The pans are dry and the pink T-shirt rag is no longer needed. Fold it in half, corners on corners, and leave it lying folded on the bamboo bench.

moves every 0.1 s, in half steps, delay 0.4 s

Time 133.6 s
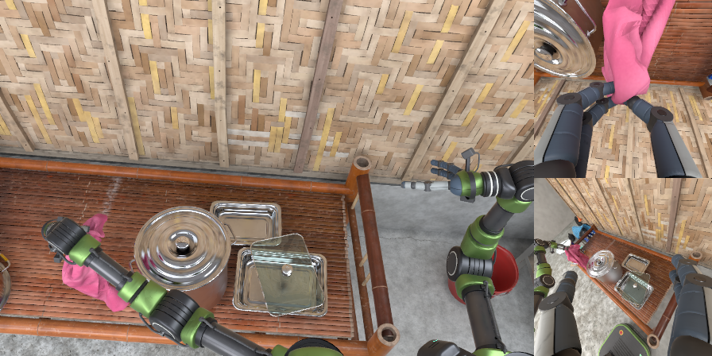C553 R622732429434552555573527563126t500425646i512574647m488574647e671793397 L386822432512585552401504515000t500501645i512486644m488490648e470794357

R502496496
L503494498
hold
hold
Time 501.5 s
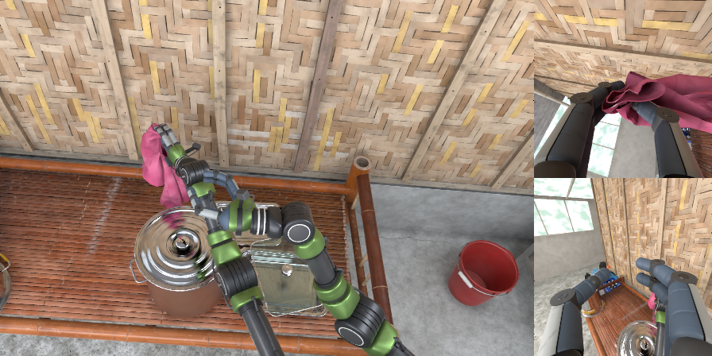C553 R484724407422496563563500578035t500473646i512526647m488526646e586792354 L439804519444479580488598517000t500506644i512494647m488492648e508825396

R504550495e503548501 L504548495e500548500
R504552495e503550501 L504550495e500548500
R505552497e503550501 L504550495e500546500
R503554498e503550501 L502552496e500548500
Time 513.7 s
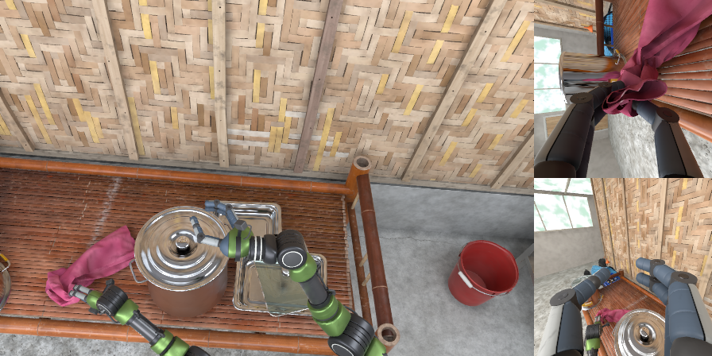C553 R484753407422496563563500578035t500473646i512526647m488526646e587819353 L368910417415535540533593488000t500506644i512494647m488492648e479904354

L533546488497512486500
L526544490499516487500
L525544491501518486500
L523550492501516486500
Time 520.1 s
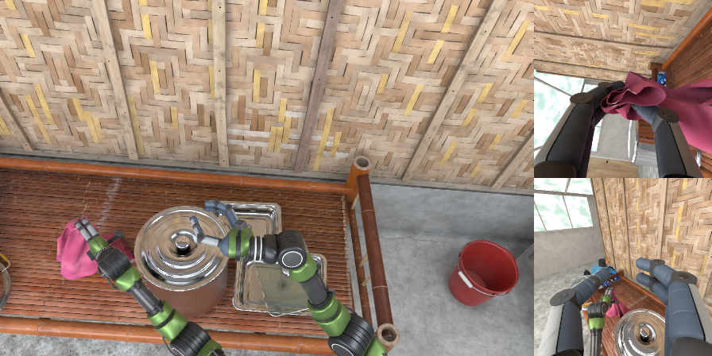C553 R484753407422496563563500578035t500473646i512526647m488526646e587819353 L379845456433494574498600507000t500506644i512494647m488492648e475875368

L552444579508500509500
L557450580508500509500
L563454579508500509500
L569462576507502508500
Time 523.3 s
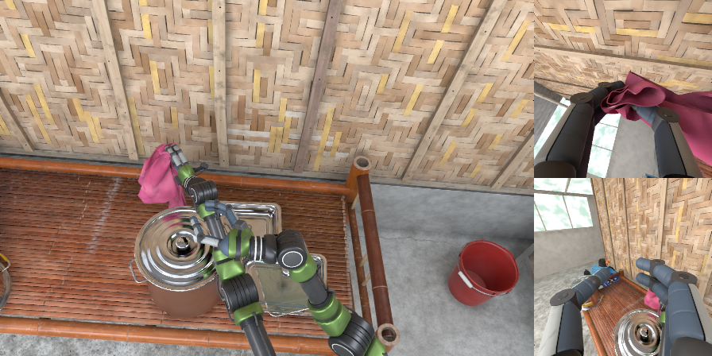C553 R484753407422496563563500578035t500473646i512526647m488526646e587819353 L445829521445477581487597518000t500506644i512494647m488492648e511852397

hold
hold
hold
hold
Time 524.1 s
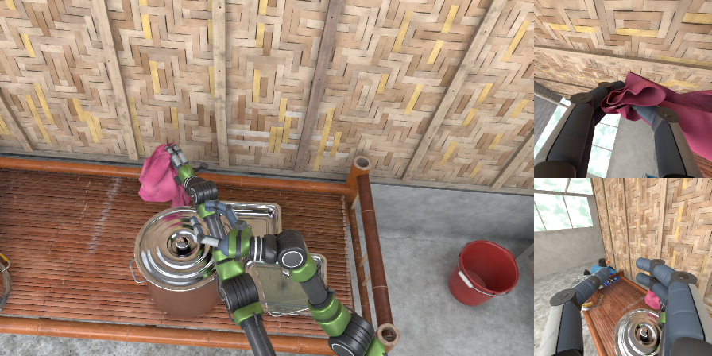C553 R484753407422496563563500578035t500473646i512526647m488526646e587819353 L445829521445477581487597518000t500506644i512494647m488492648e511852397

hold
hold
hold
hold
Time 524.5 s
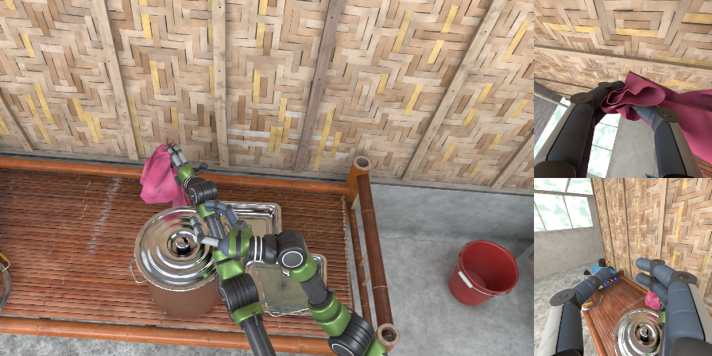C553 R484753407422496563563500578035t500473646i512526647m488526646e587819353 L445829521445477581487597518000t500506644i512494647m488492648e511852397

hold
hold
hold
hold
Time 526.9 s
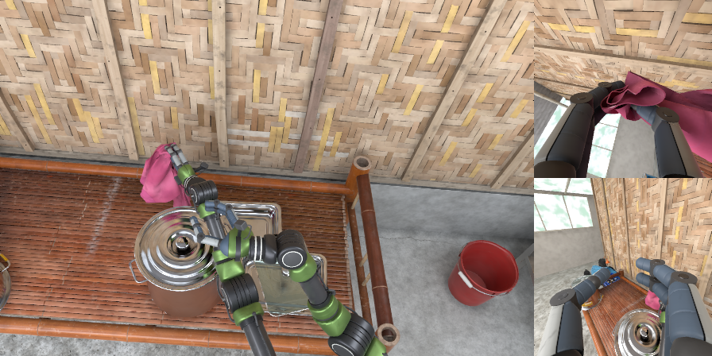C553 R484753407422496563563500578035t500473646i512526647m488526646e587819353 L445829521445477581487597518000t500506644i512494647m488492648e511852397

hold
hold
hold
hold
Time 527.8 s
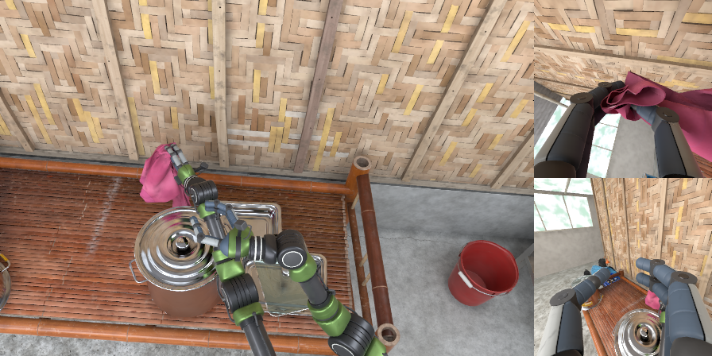C553 R484753407422496563563500578035t500473646i512526647m488526646e587819353 L445829521445477581487597518000t500506644i512494647m488492648e511852397

L500500496
L485516490498500497500
L468534484494498494500
L452546477492496493500
L446548473490496494500
L445546469489496493500
L444544463489494493500
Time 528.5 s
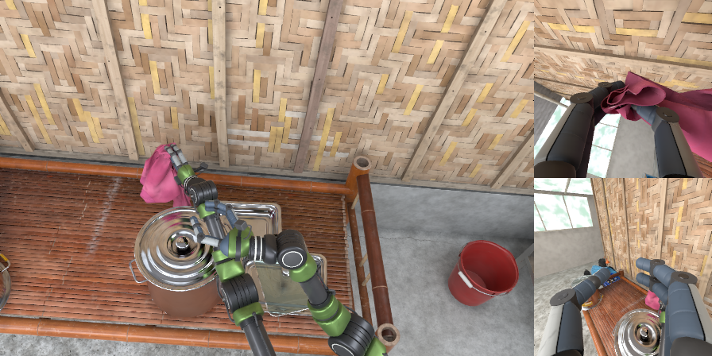C553 R485753407422496563563500578035t500473646i512526647m488526646e587819353 L442832520444479581489598517000t500506644i512494647m488492648e510853397

L447540459488494491500
L445538456487492489500
L445534453487492489500
L445530448487492489500
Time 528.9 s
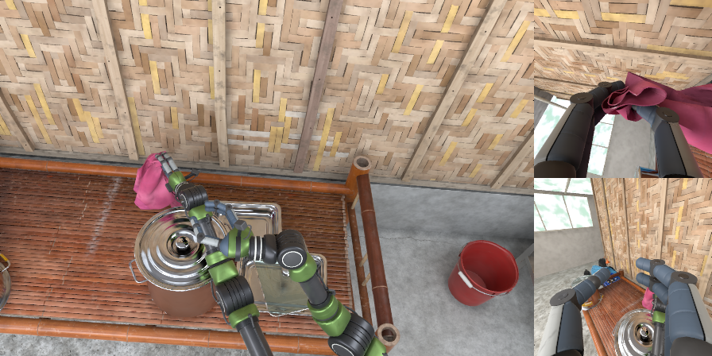C553 R484753407422496563563500578035t500473646i512526647m488526646e587819353 L432840515442487580492599511000t500506644i512494647m488492648e505853395

L444528447488492491500
L444526447488494491500
L442524448490492494500
L442520448493492495500
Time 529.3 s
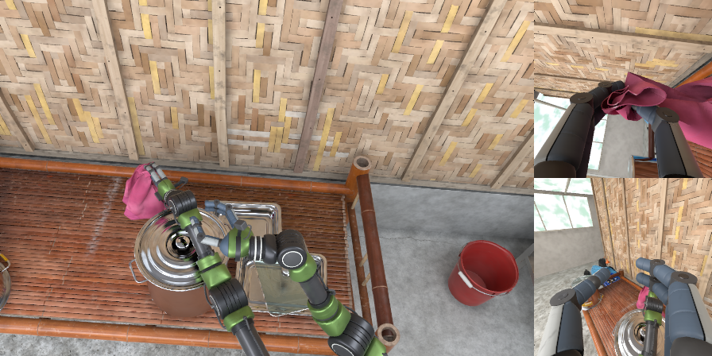C553 R484753407422496563563500578035t500473646i512526647m488526646e587819353 L423847509438496578498600504000t500506644i512494647m488492648e500854392

L441518449496490498500
L441518449498490497500
L440518447499490498500
L440516447498492497500
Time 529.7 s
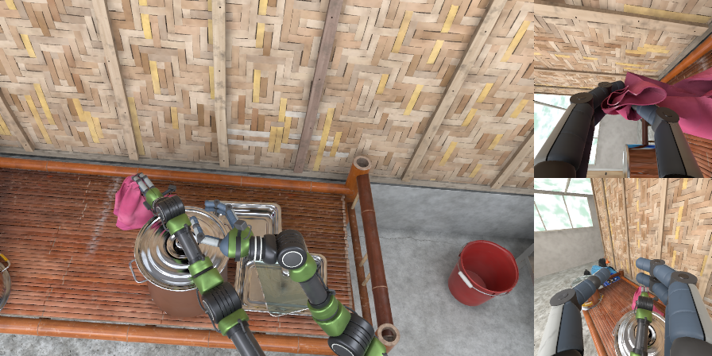C553 R484753407422496563563500578035t500473646i512526647m488526646e587819353 L412852499434505575503600496000t500506644i512494647m488492648e495854389

L442516446497492499500
L442514446497492499500
L443518445497492499500
L443520445499492498500
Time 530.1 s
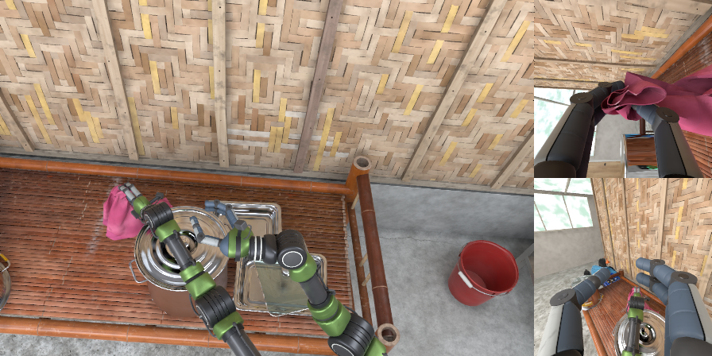C553 R484753407422496563563500578035t500473646i512526647m488526646e587819353 L401856491430507571505600495000t500506644i512494647m488492648e491855386

L445522444499492498500
L447524443499492498500
L447522443500494500500
L447524443500494500500
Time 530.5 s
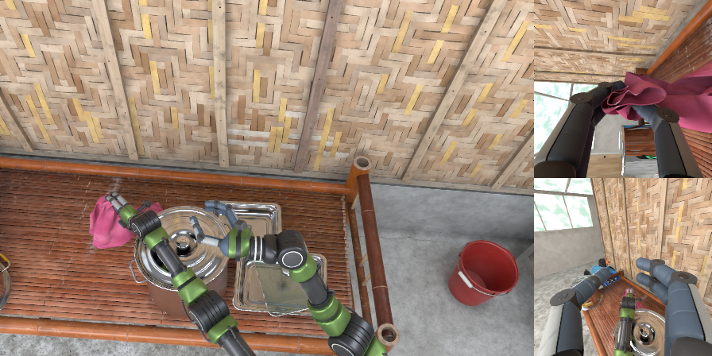C553 R484753407422496563563500578035t500473646i512526647m488526646e587819353 L391859483427508568506600494000t500506644i512494647m488492648e486854382

L447524443501494502500
L448524442501494502500
L452522444503494501500
L460520449503494501500
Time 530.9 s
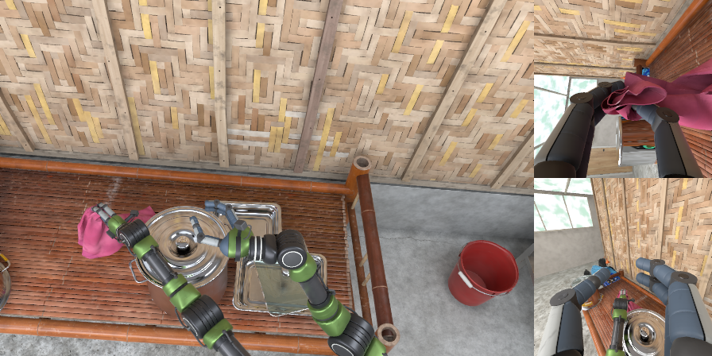C553 R484753407422496563563500578035t500473646i512526647m488526646e587819353 L380864473424509565507600494000t500506644i512494647m488492648e482856378

L476512465
hold
L501498493
hold
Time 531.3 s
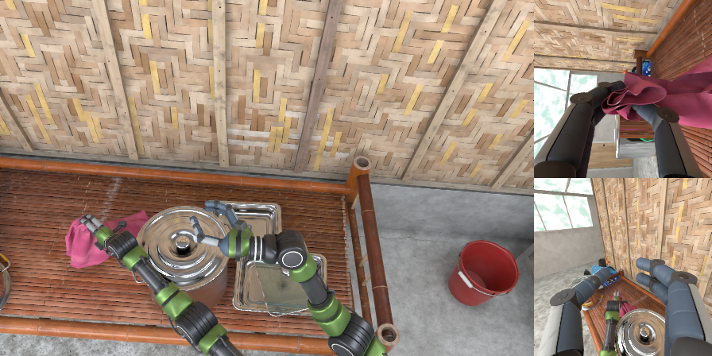C553 R484753407422496563563500578035t500473646i512526647m488526646e587819353 L371868465422508563507600495000t500506644i512494647m488492648e478858373

hold
hold
hold
hold
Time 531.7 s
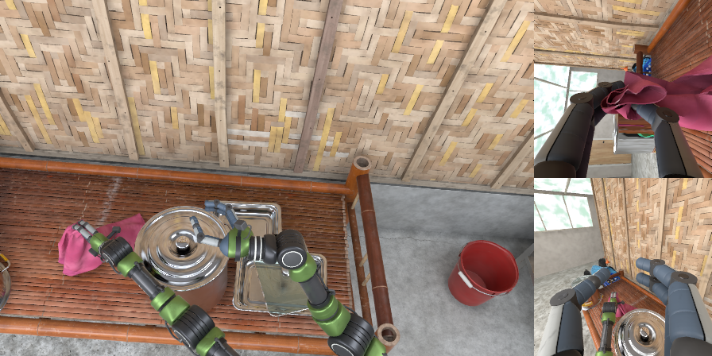C553 R484753407422496563563500578035t500473646i512526647m488526646e587819353 L369870462422508562507600496000t500506644i512494647m488492648e477859373

hold
hold
hold
L504496495
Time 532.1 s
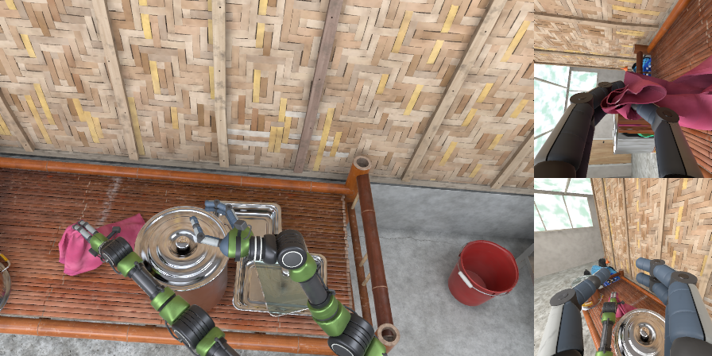C553 R484753407422496563563500578035t500473646i512526647m488526646e587819353 L369870462422508562507600496000t500506644i512494647m488492648e477859373

hold
hold
hold
hold
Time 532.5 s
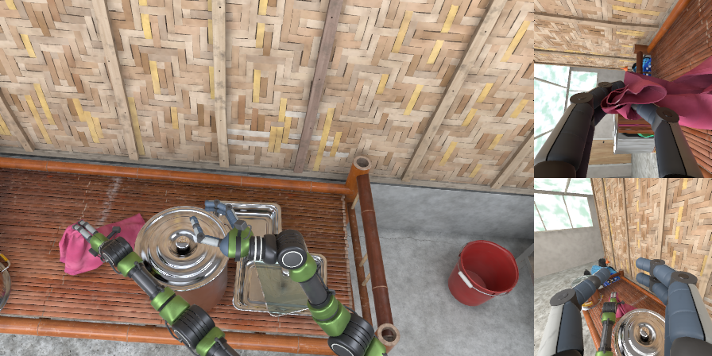C553 R484753407422496563563500578035t500473646i512526647m488526646e587819353 L369870462422508562507600496000t500506644i512494647m488492648e477859373

L504498495505498497500
L501500495512496493500
L501502493516496488500
L500502491518494487500
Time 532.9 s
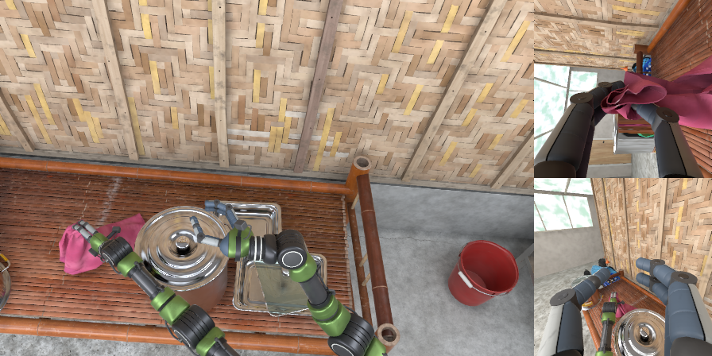C553 R484753407422496563563500578035t500473646i512526647m488526646e587819353 L369870462422508562507600496000t500506644i512494647m488492648e477859373

L501502493520494486500
L501502493520494486500
L501502493520494486500
L501500493518496487500
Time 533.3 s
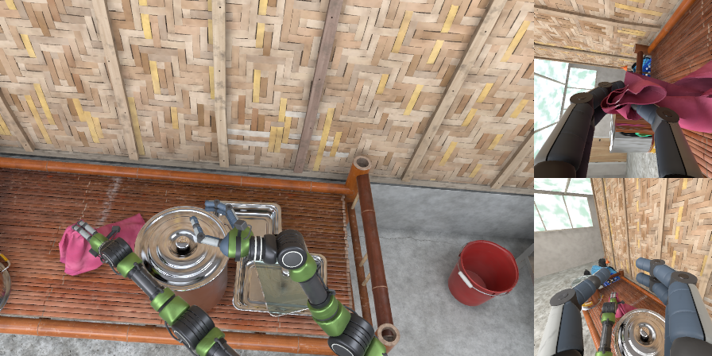C553 R484753407422496563563500578035t500473646i512526647m488526646e587819353 L368870462421507561511599502000t500506644i512494647m488492648e476860372

L499500494519496489500
L499500494519494489500
L501502493521494488500
L501502493521494488500
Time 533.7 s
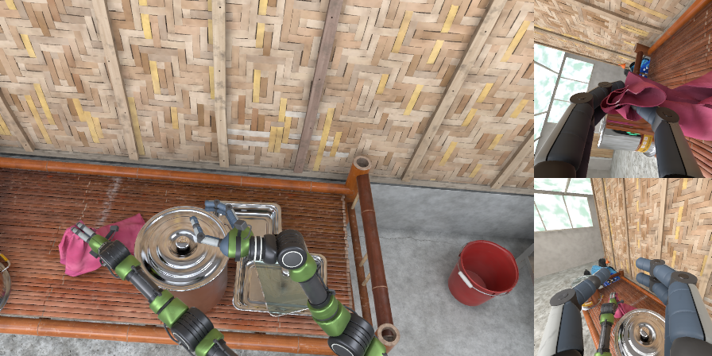C553 R484753407422496563563500578035t500473646i512526647m488526646e587819353 L368871461419507558519597514000t500506644i512494647m488492648e476862371

L500502491521496488500
L499500494519496489500
L499500494519496489500
L500502496519494489500
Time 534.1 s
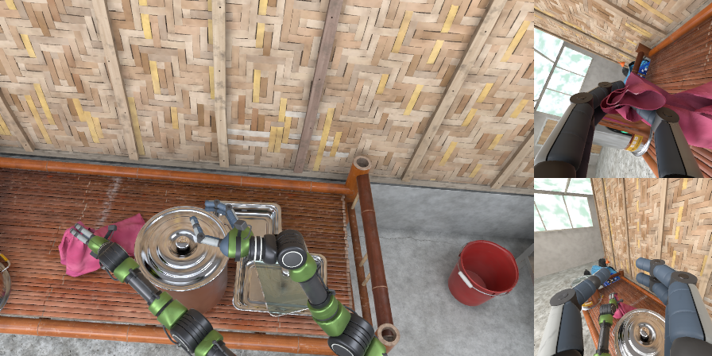C553 R484753407422496563563500578035t500473646i512526647m488526646e587819353 L367872461418506556526593528000t500506644i512494647m488492648e475864370

L501502493521494488500
L501502493521496488500
L501502493521496488500
L499502494519496489500
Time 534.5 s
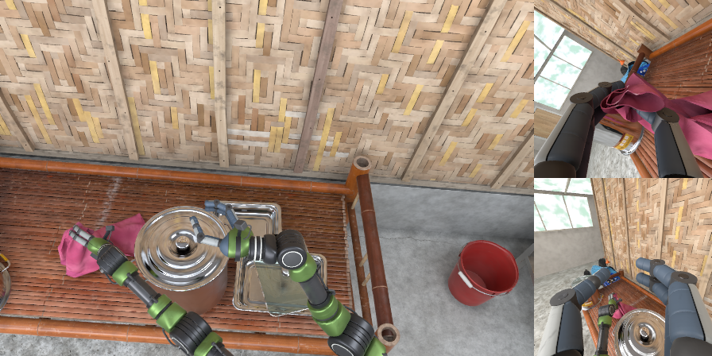C553 R484753407422496563563500578035t500473646i512526647m488526646e587819353 L366873460416505555531587539000t500506644i512494647m488492648e475866369

L499502494519494489500
L499500494519494489500
L501502493521494488500
L499500494521494488500
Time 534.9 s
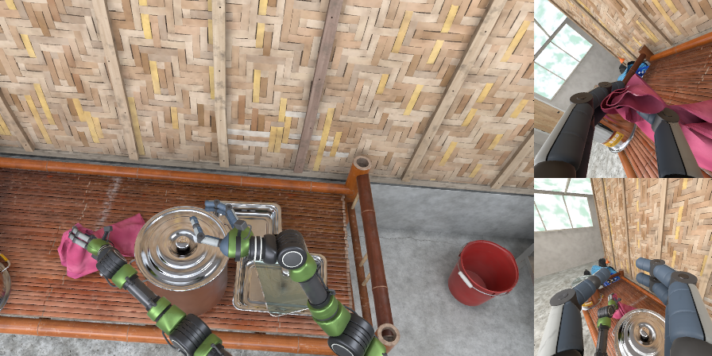C553 R484753407422496563563500578035t500473646i512526647m488526646e587819353 L365874459415505553536579550000t500506644i512494647m488492648e474869369

L499500494518494487500
L499500494518494487500
L501500493518494487500
L501502493518492487500
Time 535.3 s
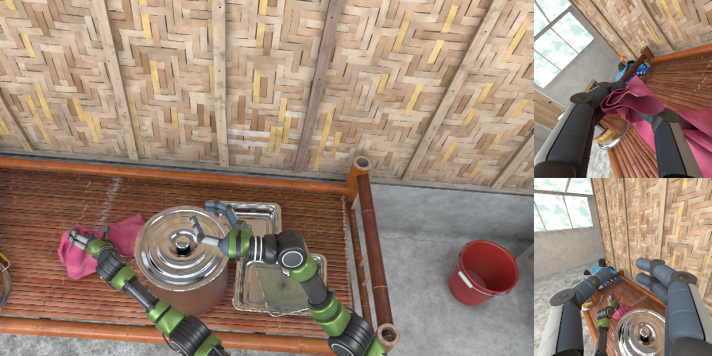C553 R484753407422496563563500578035t500473646i512526647m488526646e587819353 L365875459414505550539571559000t500506644i512494647m488492648e474871368

L499500494518492487500
L500500496517492486500
L500500496517494486500
L501500495517494486500
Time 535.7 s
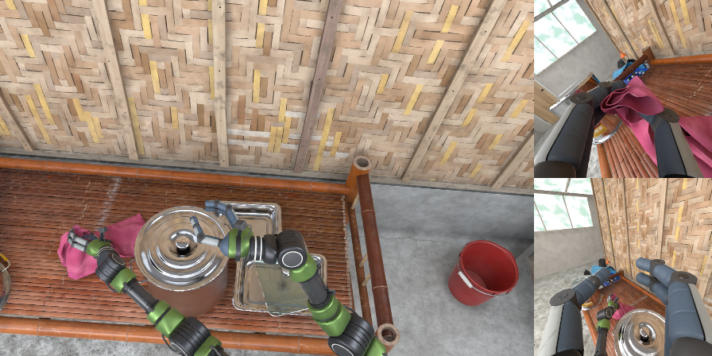C553 R484753407422496563563500578035t500473646i512526647m488526646e587819353 L364876458412507548541561568000t500506644i512494647m488492648e474872368

L501502493517492486500
L501502493517492486500
L499500494517492486500
L500500496515494487500
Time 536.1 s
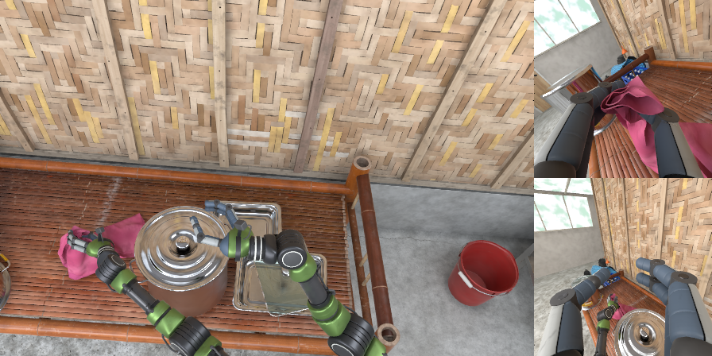C553 R484753407422496563563500578035t500473646i512526647m488526646e587819353 L363876458411509545543550575000t500506644i512494647m488492648e474871368

hold
L504496495505498497500
hold
hold
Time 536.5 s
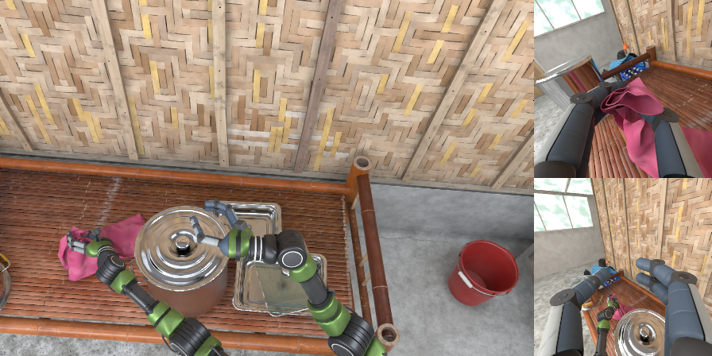C553 R484753407422496563563500578035t500473646i512526647m488526646e587819353 L362877457410513541543538582000t500506644i512494647m488492648e474871368

hold
hold
hold
hold
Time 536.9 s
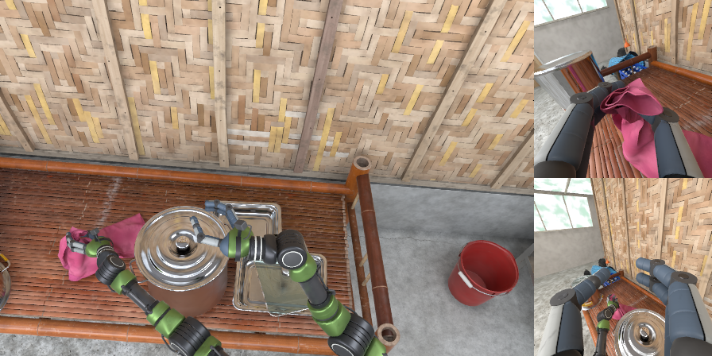C553 R484753407422496563563500578035t500473646i512526647m488526646e587819353 L362877457410514541543534584000t500506644i512494647m488492648e474871367

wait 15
L492512486504504502500
L482526476506508503500
L476538465505506501500
L481534463502500496500
L489530465496494493500
L497524467494492490500
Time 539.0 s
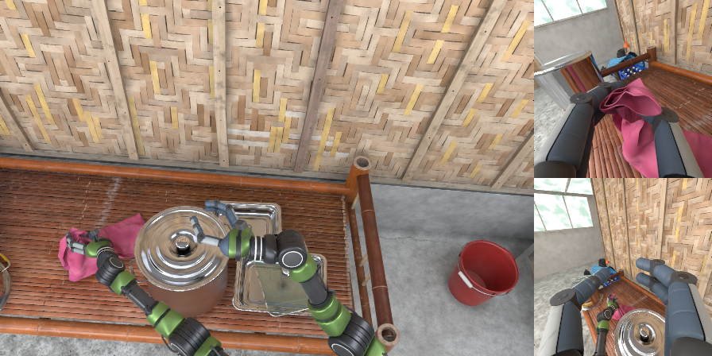C553 R485753407422496563563500578035t500473646i512526647m488526646e587819353 L361880456410512543544534583000t500506644i512494647m488492649e473870366

L512522465492494491500
L528520461496498493500
L543518459497504495500
L551514460499508494500
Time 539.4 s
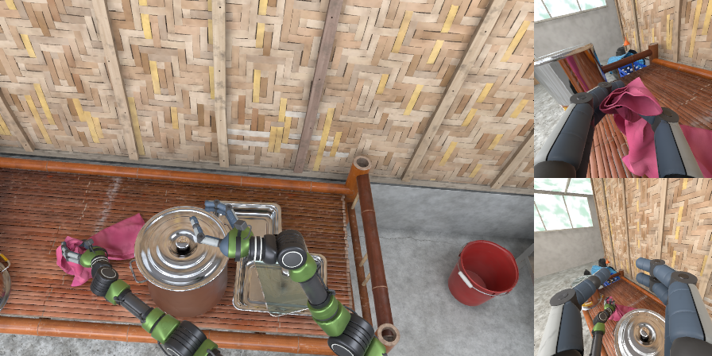C553 R484753407422496563563500578035t500473646i512526647m488526646e587819353 L357886450410515541544533583000t500505644i512494647m488492649e471872364

L553508460499512494500
L554506462498516492500
L554506462496518493500
L550506462497520495500
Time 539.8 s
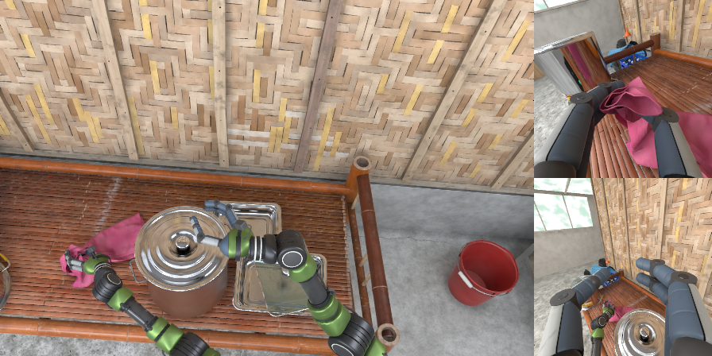C553 R484753407422496563563500578035t500473646i512526647m488526646e587819353 L364890443412521543547533582000t500505644i512494647m488492649e475891360

L545506465498522497500
L538504469501522497500
L537504472501522497500
L538508469499520498500
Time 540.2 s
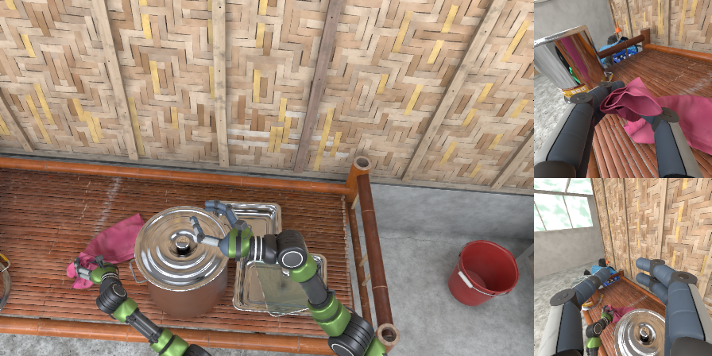C553 R484753407422496563563500578035t500473646i512526647m488526646e587819353 L372892438417525550556533576000t500505644i512494647m488492649e478903354

L543512466496516500500
L545518463492512502500
L545520463492508502500
L545524463491506500500
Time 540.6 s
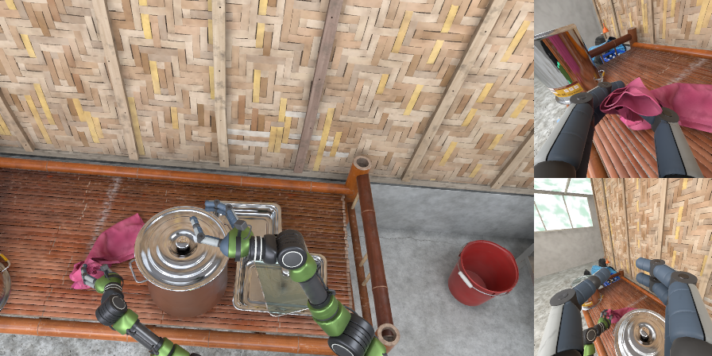C553 R484753407422496563563500578035t500473646i512526647m488526646e587819353 L380893432425527561566532568000t500505644i512494647m488492649e479908350

L546528464492504498500
L545530465492502498500
L543532466493502495500
L541534467493502495500
